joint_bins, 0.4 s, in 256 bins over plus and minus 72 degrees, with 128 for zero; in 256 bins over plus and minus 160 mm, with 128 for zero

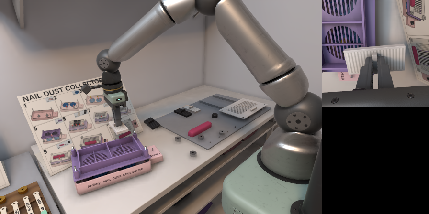R joints -15 35 19 91 -13 56 -40, 531 265 148, 0 0 -100, 98 -21 0, 7. Torso joints 498. Base. Camera -107 587 492, 71 -59 -39, -66 -75 -5

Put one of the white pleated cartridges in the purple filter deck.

108 137 128 110 127 137 150 1 128 128 128 128
